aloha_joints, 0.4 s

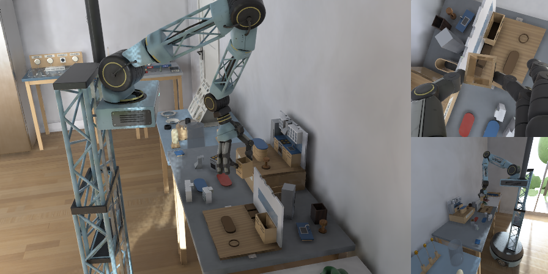R joints 17 60 37 139 -123 59 -79, 510 50 272, 34 -28 -90, -86 -47 -19, 47, tips 0 -36 176, 30 95 176, 0 34 178, -30 100 175. Torso joints 896. Base. Camera 301 -1463 1046, 3 92 -40, 100 -5 -3
[0.291, 1.055, 0.639, 2.434, -2.144, 1.033, -1.377, 0.31, 0.000, -0.036, 0.176, 0.030, 0.095, 0.176, 0.000, 0.034, 0.178, -0.030, 0.100, 0.175, 0.896, 0.000, 0.000, 0.000]

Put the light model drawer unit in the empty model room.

[0.251, 1.295, 0.564, 2.303, -2.188, 1.124, -1.182, 0.21, 0.000, -0.027, 0.174, 0.030, 0.095, 0.177, 0.000, 0.018, 0.174, -0.030, 0.100, 0.175, 0.896, 0.000, 0.000, 0.000]
